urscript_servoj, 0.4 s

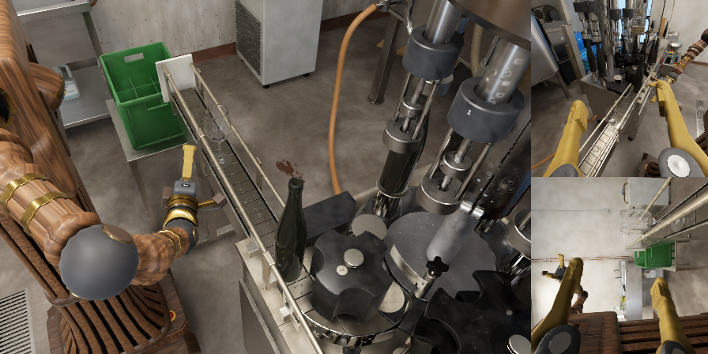R joints 94 68 33 115 48 -43 114, 375 -190 235, 37 92 -10, -27 1 -96, 100. L joints 162 89 35 140 123 25 -7, 381 174 517, 48 -84 -25, -81 -53 23, 100. Torso joints 635. Camera 247 -856 943, 30 59 -75, 90 -44 1
servoj([1.6488, 1.1940, 0.5722, 2.0139, 0.8336, -0.7466, 1.9857]) # right
rq_move(0) # right
servoj([2.8261, 1.5474, 0.6035, 2.4397, 2.1535, 0.4398, -0.1294]) # left
rq_move(0) # left
set_torso([0.635])

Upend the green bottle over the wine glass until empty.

servoj([1.3043, 1.3161, 1.0461, 2.1060, 0.6031, -0.1835, 1.9779]) # right
servoj([2.7361, 1.5575, 0.6983, 2.4411, 2.1363, 0.4511, -0.1151]) # left
